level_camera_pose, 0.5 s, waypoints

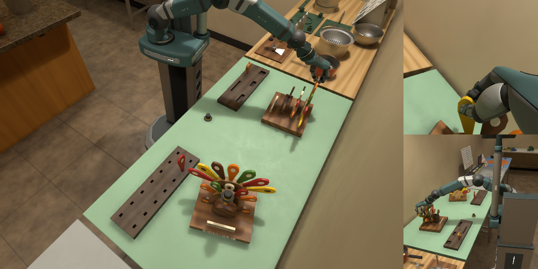R 549 740 889, 20 98 -5, 90 -20 -38, 4, tips 17 38 124, 20 58 127, 3 56 125. Base. Camera 920, 1 80 60, 100 -1 0
R637685472520598495590480462004t500500500i500500500m500500500 B500500500

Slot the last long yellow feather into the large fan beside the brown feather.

R637685472520598495590480462025t499489500i500510498m500510500
